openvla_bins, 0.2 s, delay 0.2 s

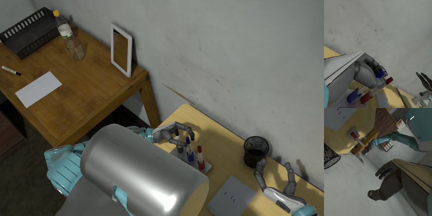R 327 167 900, 15 -83 54, -98 -3 21, 50, tips 15 14 124, 21 79 126, 4 79 126. L 94 117 1138, 75 42 -51, -65 65 -40, 24, tips 15 -27 125, 21 -66 125, 4 -66 125. Base. Camera 1836, -16 -61 -78

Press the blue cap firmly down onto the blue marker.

128 128 128 128 128 128 133 128 128 128 128 128 128 128 128 128 144 135 108 130 128 128 64 128 128 128 128 128 128 128 128 128 128 128 128
